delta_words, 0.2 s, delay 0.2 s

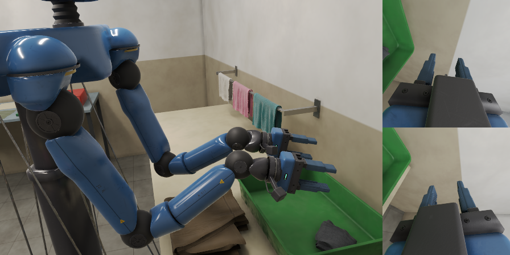R 318 403 621, 98 18 -13, 18 -98 -2, 46. L 340 403 788, 98 17 -13, 17 -98 -2, 45. Base. Camera 702, -3 36 93, 100 7 0

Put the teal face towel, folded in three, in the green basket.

R right 0 L right 0 B495522513
